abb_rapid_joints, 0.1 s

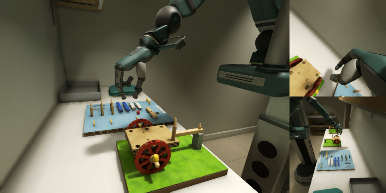R joints -91 37 99 6 0, 38 622 203, 0 1 -100, -1 100 1, 8, tips 15 30 125, 15 64 126, 7 43 74. Torso joints 708. Base. Camera -350 731 326, 88 -36 -30, -36 -93 5
MoveAbsJ [-90.6,36.9,99.3,6.3,-0.1], vmax, fine, tool0;
g_MoveTo 8.1;
Set_thumb [15.2,30.3,124.8];
Set_index [15.1,63.7,125.7];
Set_middle [6.5,43.1,73.9];
Set_torso [707.9];
Set_base [0.0,0.0,0.0];

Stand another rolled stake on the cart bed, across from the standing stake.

MoveAbsJ [-86.4,42.0,92.2,8.2,-0.3], vmax, fine, tool0;
Set_thumb [15.3,29.7,124.7];
Set_index [14.8,63.9,125.8];
Set_middle [6.5,43.2,74.1];
Set_base [0.1,0.0,0.0];
